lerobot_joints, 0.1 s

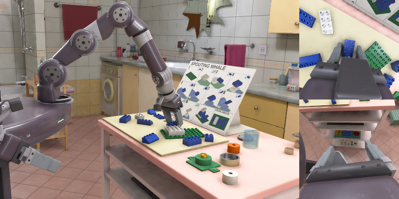R joints 56 16 26 137 64 55 -2, 274 -212 93, 42 70 -58, 87 -49 5, 94. L joints 22 44 -4 111 122 -18 -86, 476 421 34, 19 36 -91, 89 -46 0, 47. Torso joints 671. Base. Camera 692 -800 391, -25 94 -21, 96 26 2
{"right_j1.pos": 56.2, "right_j2.pos": 16.2, "right_j3.pos": 25.8, "right_j4.pos": 137.1, "right_j5.pos": 64.4, "right_j6.pos": 55.0, "right_j7.pos": -2.2, "right_grip.pos": 100, "left_j1.pos": 22.1, "left_j2.pos": 44.4, "left_j3.pos": -3.9, "left_j4.pos": 110.5, "left_j5.pos": 122.4, "left_j6.pos": -18.3, "left_j7.pos": -86.1, "left_grip.pos": 50, "t1.pos": 671.3, "forward.pos": 0.0, "left.pos": 0.0, "turn_left.pos": 0.0}

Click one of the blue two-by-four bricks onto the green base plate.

{"right_j1.pos": 56.2, "right_j2.pos": 16.2, "right_j3.pos": 25.8, "right_j4.pos": 137.1, "right_j5.pos": 64.4, "right_j6.pos": 55.0, "right_j7.pos": -2.2, "right_grip.pos": 100, "left_j1.pos": 22.0, "left_j2.pos": 44.5, "left_j3.pos": -4.0, "left_j4.pos": 110.4, "left_j5.pos": 122.5, "left_j6.pos": -18.3, "left_j7.pos": -86.2, "left_grip.pos": 21, "t1.pos": 671.3, "forward.pos": 0.0, "left.pos": 0.0, "turn_left.pos": 0.0}
